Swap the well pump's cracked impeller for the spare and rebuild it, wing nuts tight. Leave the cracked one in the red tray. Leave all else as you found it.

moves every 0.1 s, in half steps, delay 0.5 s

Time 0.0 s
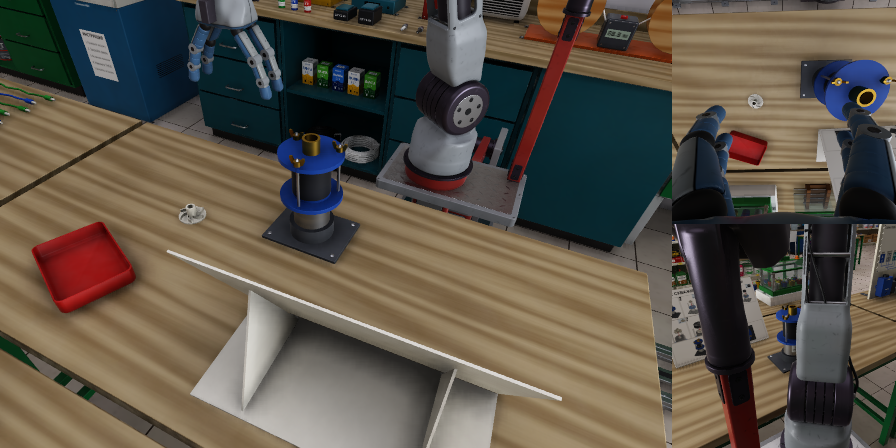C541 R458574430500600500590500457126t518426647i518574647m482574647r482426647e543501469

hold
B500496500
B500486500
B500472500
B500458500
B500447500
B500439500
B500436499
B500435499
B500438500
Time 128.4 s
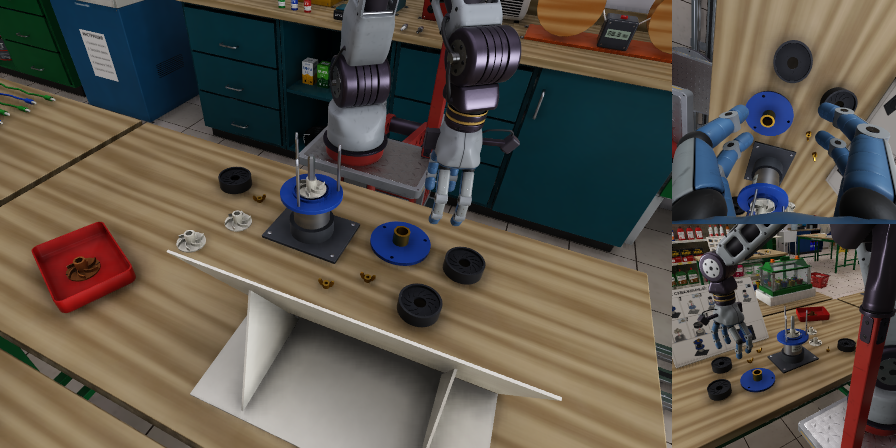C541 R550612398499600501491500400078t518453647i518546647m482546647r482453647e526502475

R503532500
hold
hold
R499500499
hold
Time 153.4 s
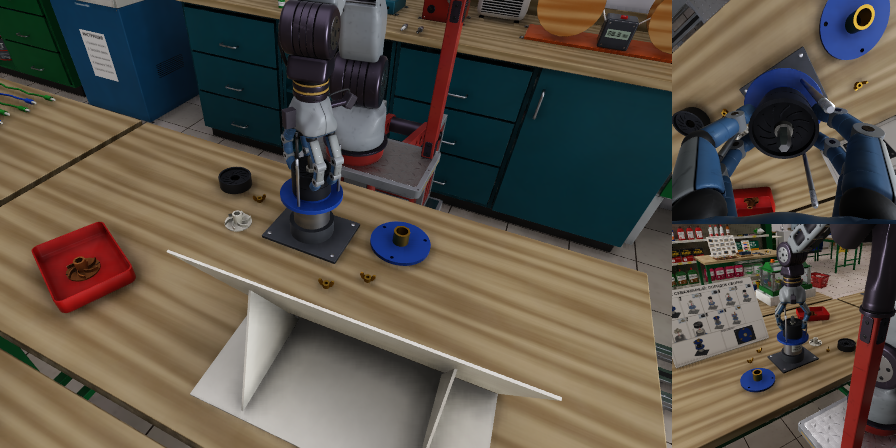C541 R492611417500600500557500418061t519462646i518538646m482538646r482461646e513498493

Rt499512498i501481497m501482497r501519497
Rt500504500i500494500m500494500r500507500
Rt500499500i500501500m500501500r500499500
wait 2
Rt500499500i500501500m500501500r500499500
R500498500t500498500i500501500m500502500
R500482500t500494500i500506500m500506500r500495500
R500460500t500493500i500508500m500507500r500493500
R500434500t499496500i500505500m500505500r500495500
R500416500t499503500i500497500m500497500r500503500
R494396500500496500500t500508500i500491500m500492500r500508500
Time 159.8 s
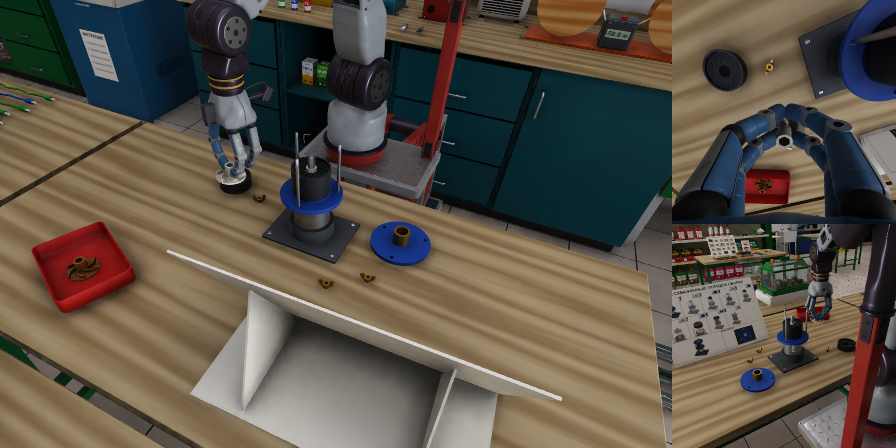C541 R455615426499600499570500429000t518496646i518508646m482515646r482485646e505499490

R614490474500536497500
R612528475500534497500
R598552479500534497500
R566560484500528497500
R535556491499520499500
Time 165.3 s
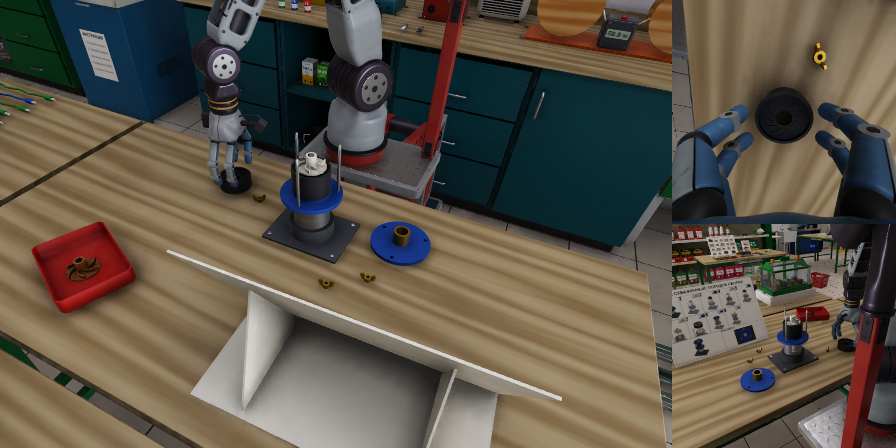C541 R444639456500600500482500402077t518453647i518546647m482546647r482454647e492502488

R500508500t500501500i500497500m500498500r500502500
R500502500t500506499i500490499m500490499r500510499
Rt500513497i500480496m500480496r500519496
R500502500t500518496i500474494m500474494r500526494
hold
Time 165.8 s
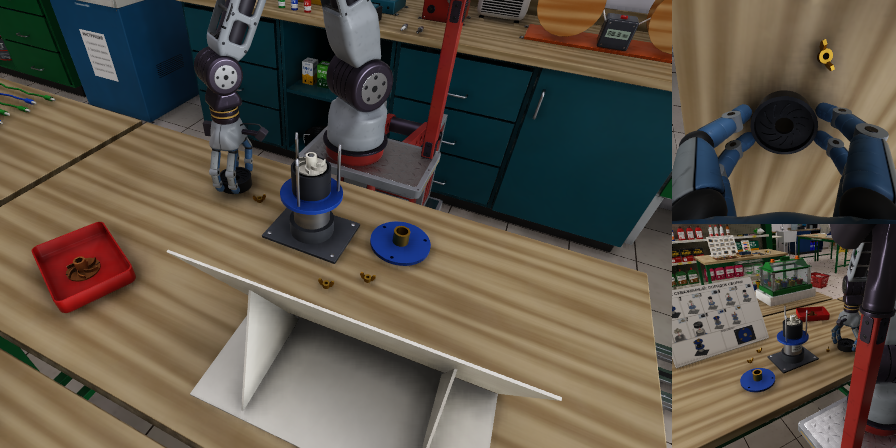C541 R444645456500600500482500402068t518458647i518542647m482542647r482458647e487503485

R500500500m500476495
R500492500
R500484500
R500472500500502500500
R501462499500504500500
R501440499500508500500
R504422496500508500500
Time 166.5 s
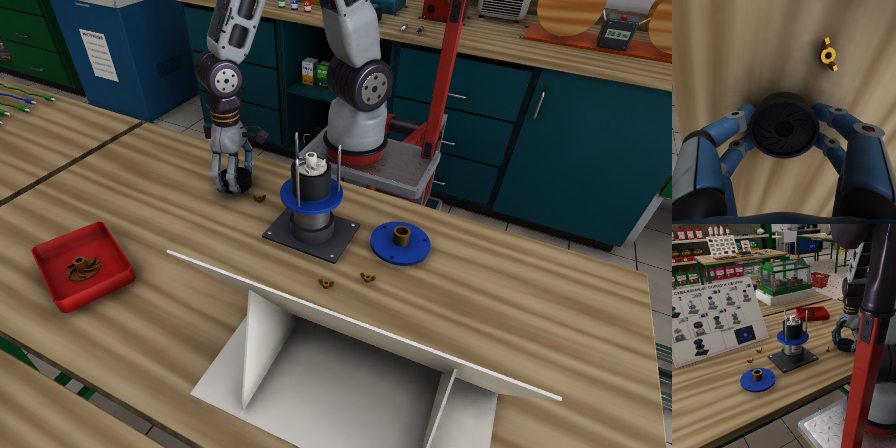C541 R444646456500600500482500402061t519462646i518538646m482538646r482462646e486504485

R510400493500508500500
R516388485500508500500
R525380479500508500500
R533384470500508500500
R545392463501510499500
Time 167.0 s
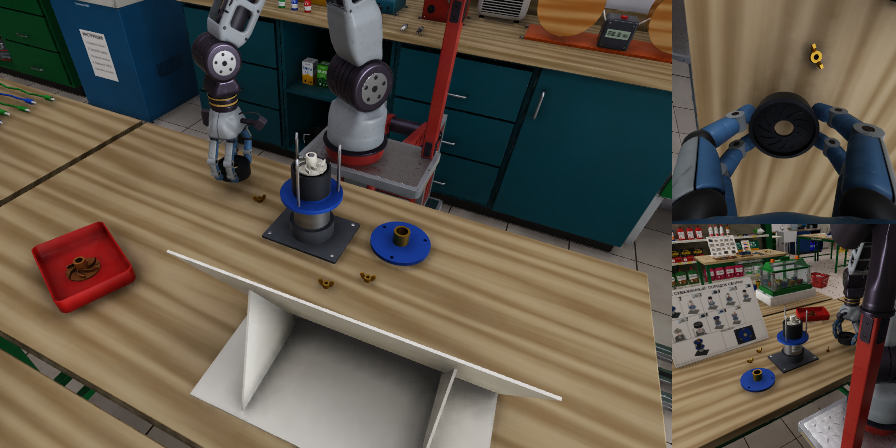C541 R444635455500600500478500402061t519462646i518538646m482538646r482462646e493501489

R557404452501510499500
R570418442500508500500
R579432434499508499500
R586452427500508497500
R592470421500508497500
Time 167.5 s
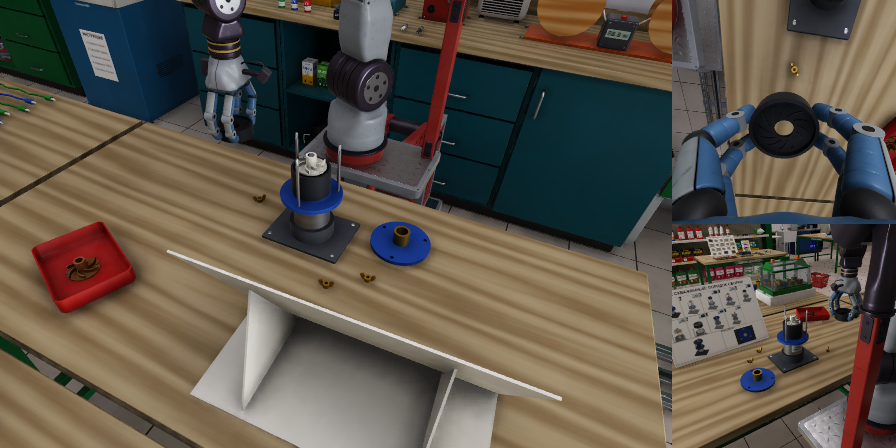C541 R450606450499600500471499404061t519462646i518538646m482538646r482462646e513498502

R596490420499508499500
R594504421499508499500
R583522430499508499500
R567534442499508499500
R540546466
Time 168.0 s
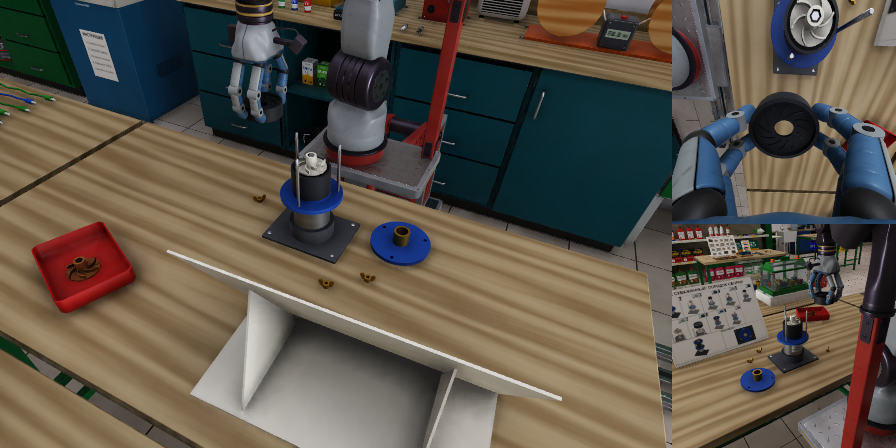C541 R468589436499600500464500407061t519462646i518538646m482538646r482462646e520498510

R515552487
R501546499
R499534501
R500518500
hold
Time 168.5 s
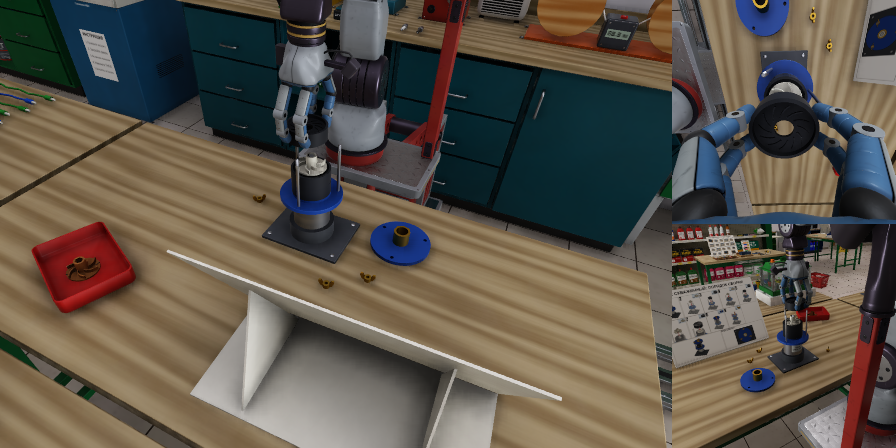C541 R490590418499600500457500410061t519462646i518538646m482538646r482462646e516497504

R500500500
hold
hold
R500504500
R500508500
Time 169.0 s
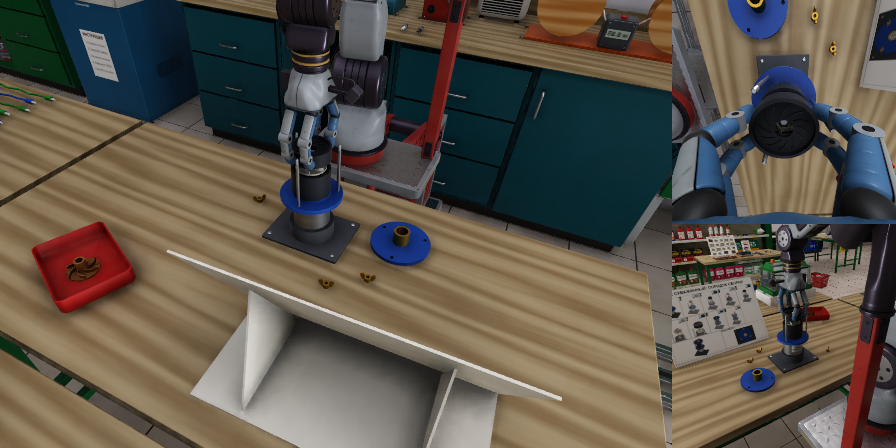C541 R491600417500600500457500410061t519462646i518538646m482538646r482462646e515498499

R500512500
R500514500
R500514500
R500514500
R500512500
R499508499
hold
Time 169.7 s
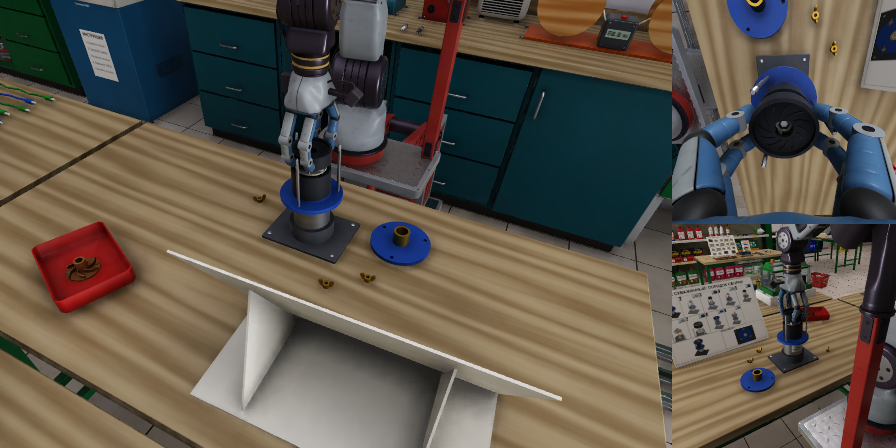C541 R491601417500600500457500410061t519462646i518538646m482538646r482462646e515498499

R500500497
R501500499
R503500500
R501500501
R500500503
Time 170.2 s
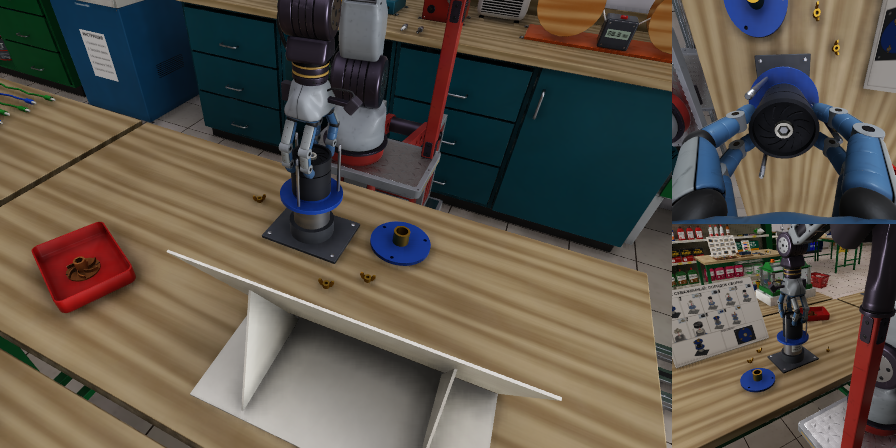C541 R491605417500600500457500410061t519462646i518538646m482538646r482462646e514498497

R499502501
hold
R500502500
hold
hold
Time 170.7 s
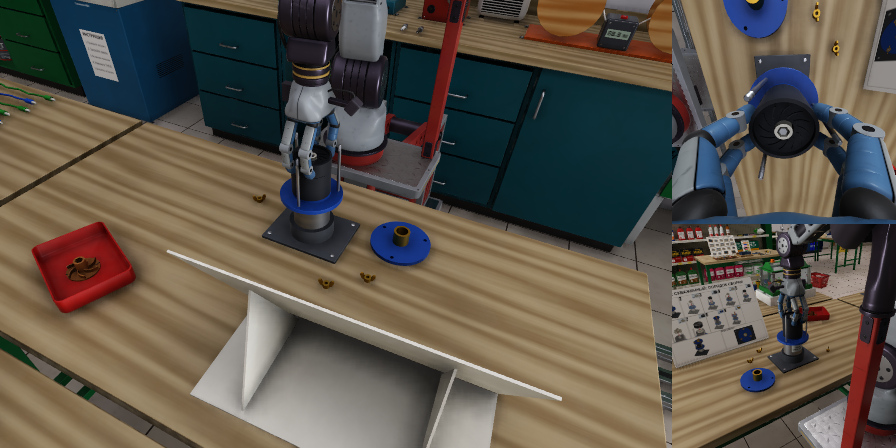C541 R492605416500600500457500410061t519462646i518538646m482538646r482462646e514498497

Rt500512498i501481497m501482497r501519497
Rt500504500i500493500m500494500r500506500
Rt500499500i500501500m500501500r500499500
hold
R500502500
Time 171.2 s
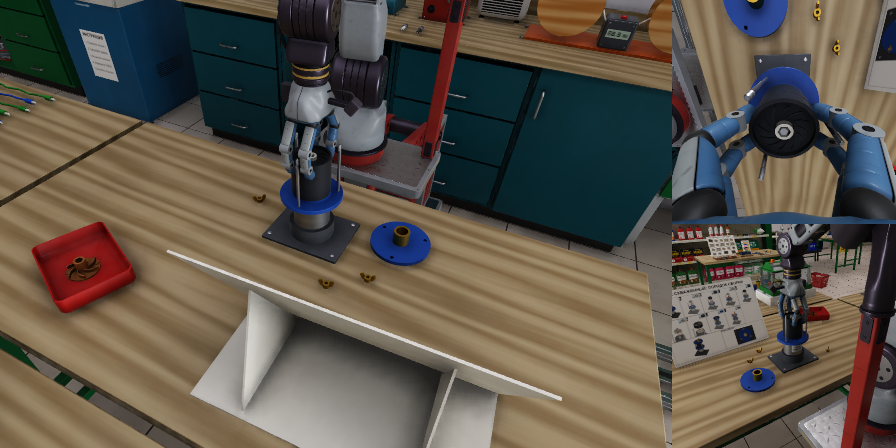C541 R492605417500600500457500410062t519461646i518539646m482539647r482461647e514498497

Rt500499500i500501500m500501500r500499500
R500498500t500498500i500502500m500502500r500498500
R500480500t500494500i500506500m500506500r500494500
R500460500t500498500i500502500m500502500r500498500
R501438499500498500500t500496500i500504500m500504500r500496500
R511432497500494500500t500495500i500505500m500505500r500495500
R546446491500488500500t500491500i500509500m500509500r500491500
R584472485500484500500t499490500i500511500m500511500r500489500
R608502480501480499500t499489500i500511500m500511500r500489500
R617526480501480499500t500489500i500511500m500511500r500489500
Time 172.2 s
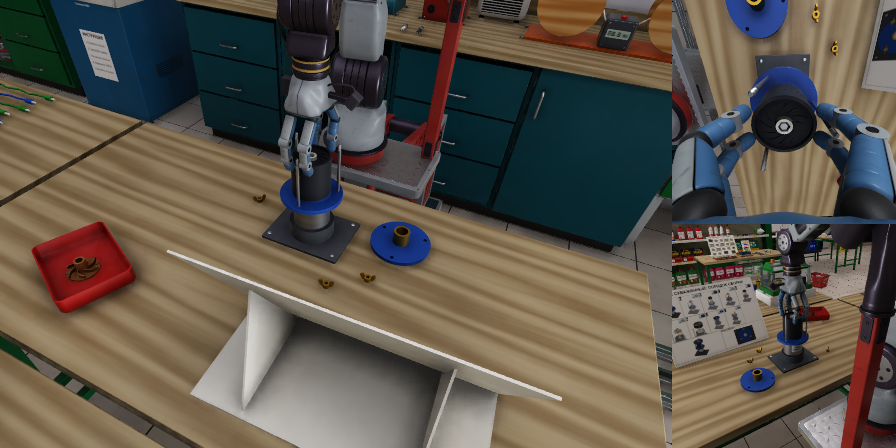C541 R492601417500600500457500410073t519456646i518544646m482544647r482456646e515498499

R614552480501480499500t500488500i500511500m500511500r500489500
R604570481499480499500t500490500i500511500m500511500r500489500
R587592485499478499500t500492501i500511500m500511500r500489500
R573604488500478497500t500494500
R555614491500480497500t500496500
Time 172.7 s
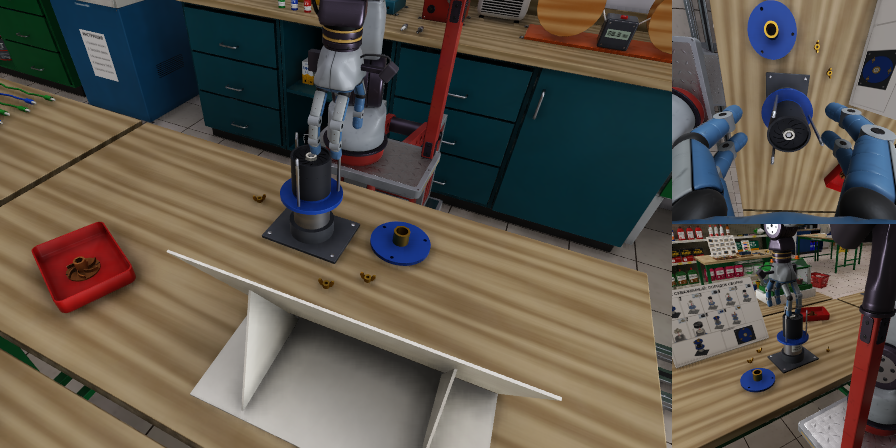C541 R506591414499600500467500406096t518444647i518556647m482556647r482444647e516497503

R541618491499480499500
R525614496499480499500
R515602498500480500500
R506578500500482500500
R503556500499484499500
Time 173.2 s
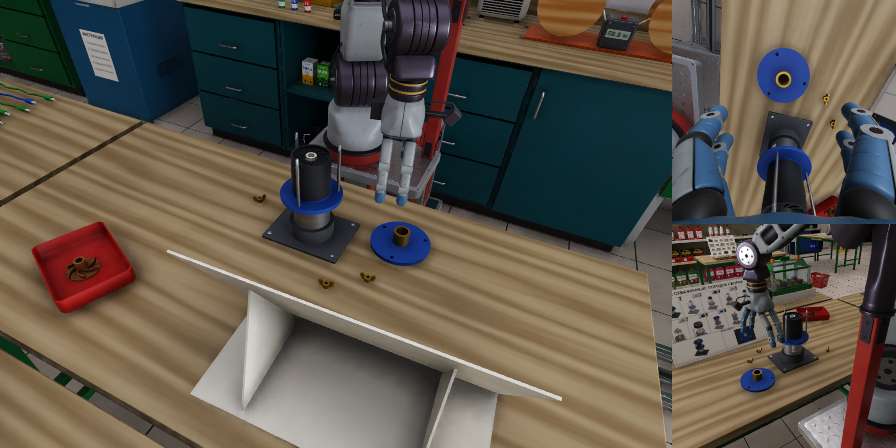C541 R529607410499600500484500401126t518429647i518573647m482572647r482428647e519499490

R499530501499490499500
hold
R500500500
hold
R500502500
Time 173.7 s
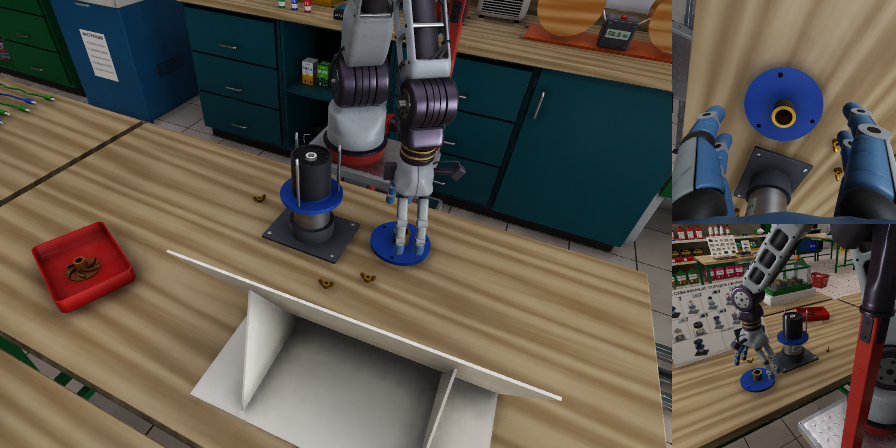C541 R537635408499600500501500400126t518426647i518574647m482574647r482426647e524504470

R500516500
R500530500t500502500i500498500m500498500r500502500
R500534500t500505500i500495500m500495500r500505500
R501530501t500508500i500492500m500492500r500508500
R501520501t500510500i500490500m500491500r500509500
Rt500510500i500490500m500490500r500510500
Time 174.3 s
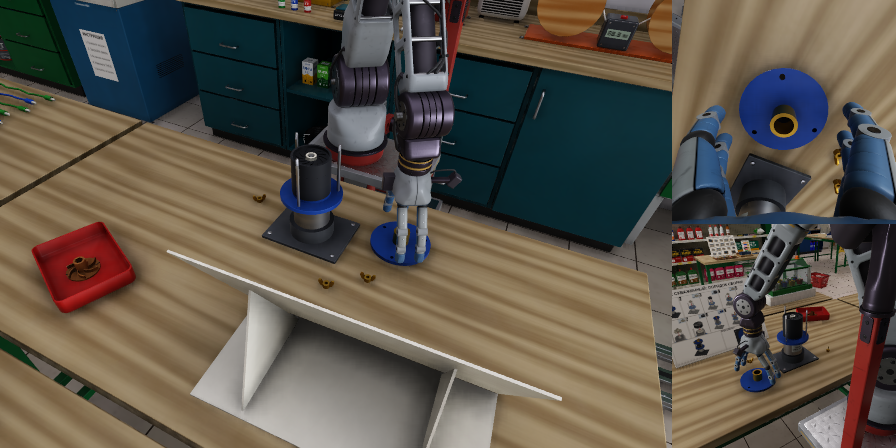C541 R537640408500600500507500400126t518426647i518574647m482574647r482426647e525505467

R500502500t500508501i500493502m500493502r500508502
Rt500517504i500470504m500470504r500530504
Rt500531503i500448499m500448499r500551499
Rt500537501i500441495m500441495r500559495
Ri500443495m500443495
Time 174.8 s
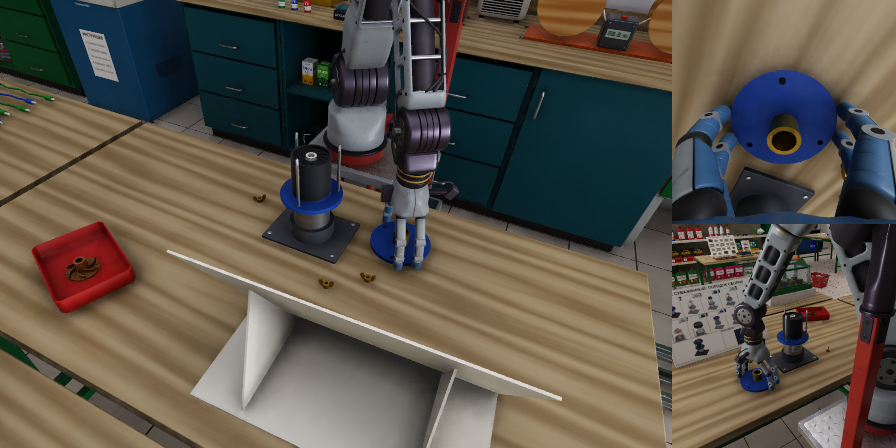C541 R538647408500600500507500400118t518433647i518567647m482567647r482433647e526507461

R499494501t499537501
R499484501
R500470500
R501458499
R500436500
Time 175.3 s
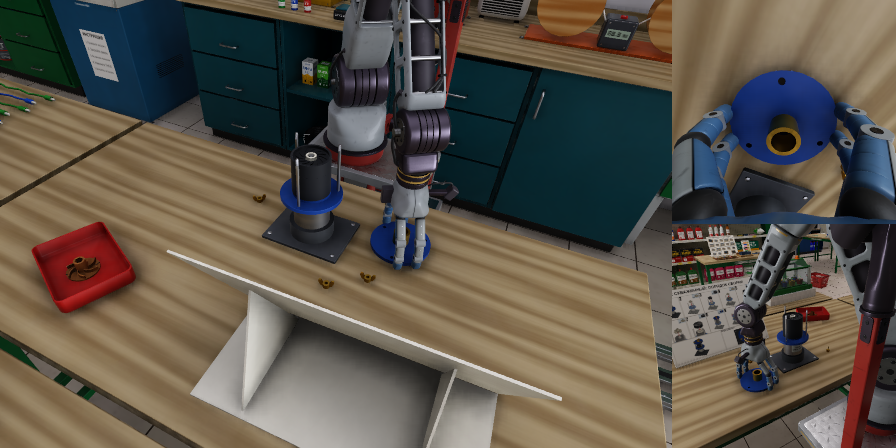C541 R538647408500600500507500400111t519436647i518563647m482563648r482436647e526507461

R497416500
R493392499
R489380500
R485372502
R478374504
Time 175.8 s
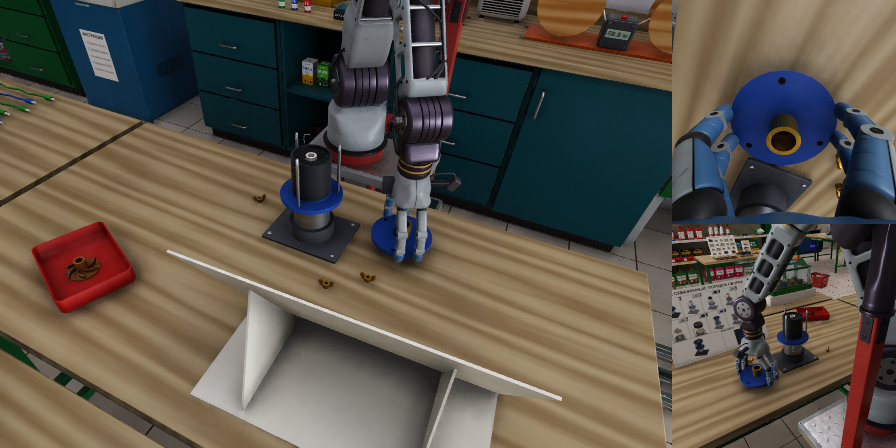C541 R538641409500600500507500400111t519436648i518563647m482563648r482436647e525505466

R468376506
R456380506
R440390510
R420406513
R400438517501498501500
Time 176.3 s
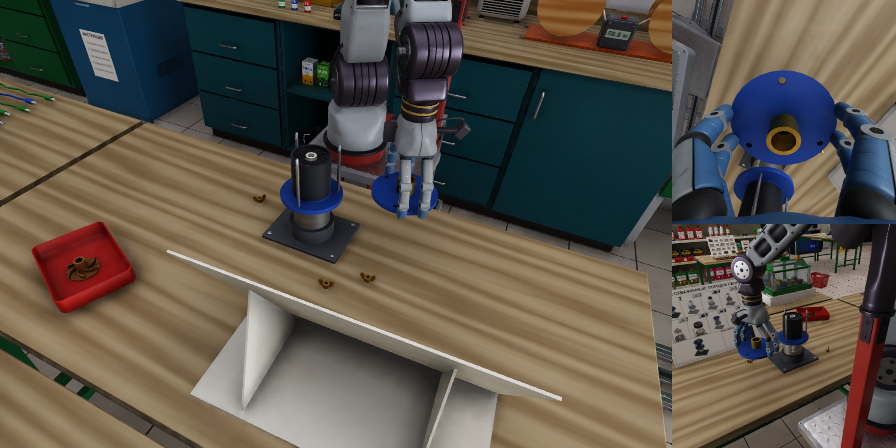C541 R535612409500600499507499400111t519436648i518563647m482563648r482436647e520499486

R386474518
R388512519
R398534520
R421542515
R445538509
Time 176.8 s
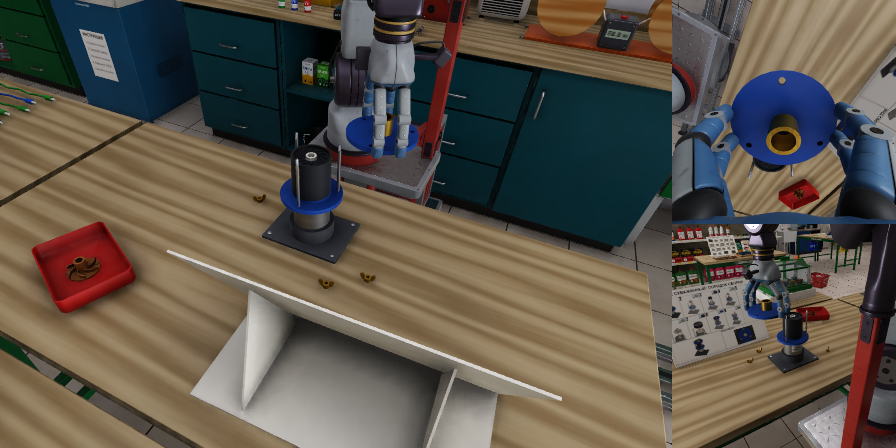C541 R520584412500600499507499400111t519436648i518563647m482563648r482436647e517497502

R468534506
R482528502
R492516500500500500500
hold
hold
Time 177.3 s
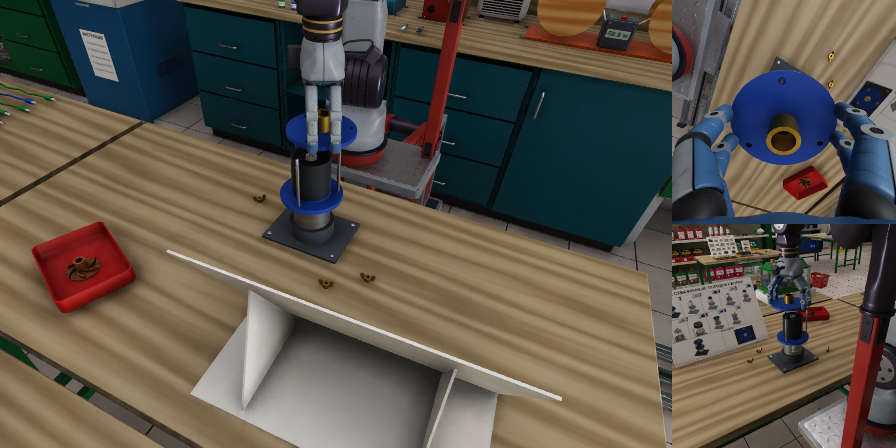C541 R495589416500600500508500400111t519436648i518563647m482563648r482436647e516497504

hold
R501502501
R501506499i501443495m501443495r501559495
R501512499
R500514500
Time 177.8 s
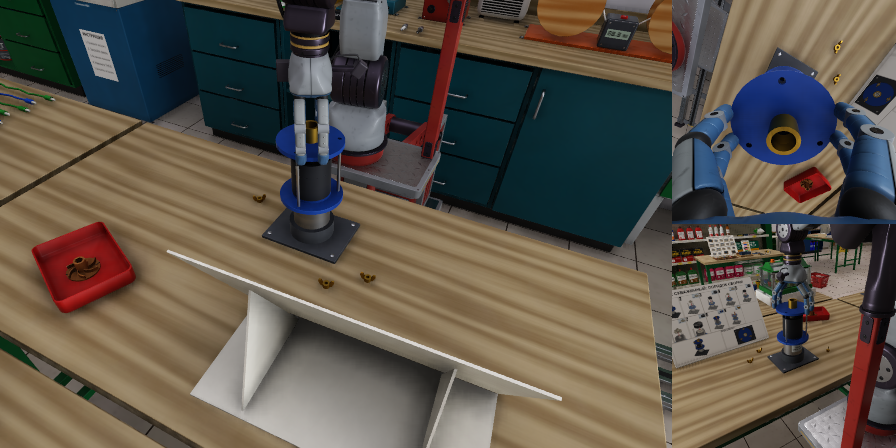C541 R491594417500600500508500400111t519436648i518563647m482563648r482436647e515497502

R501510501i501443495m501443495r501559495
R500504500i501443495m501443495r501559495
Ri501443495m501443495r501559495
Ri501443495m501443495r501559495
Ri501443495m501443495r501559495
R500500500i501443495m501443495r501559495
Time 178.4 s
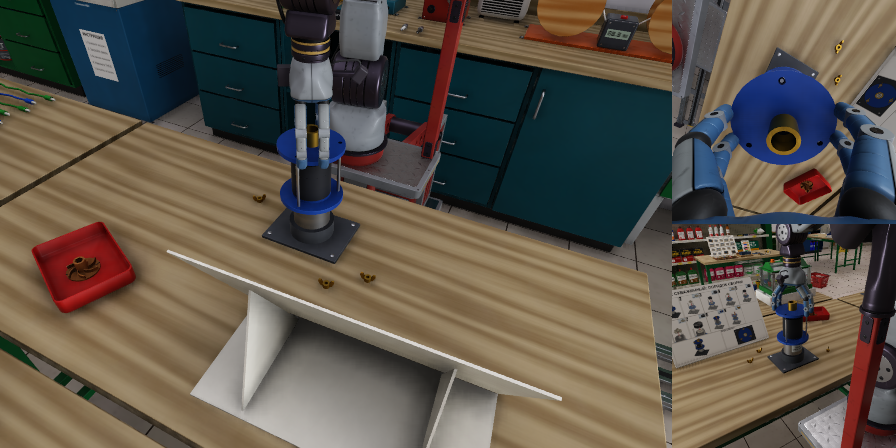C541 R492596416500600500508500400111t519436648i518563647m482563648r482436647e515498501

R500504500i502443495m502443495r502559495
R499506501500502500500i502443495m502443495r502559495
R499506501i502443495m502443495r502559495
R500508500i502443495m502443495r502559495
R501508499i502443495m502443495r502559495
R500508500i502443495m502443495r502559495
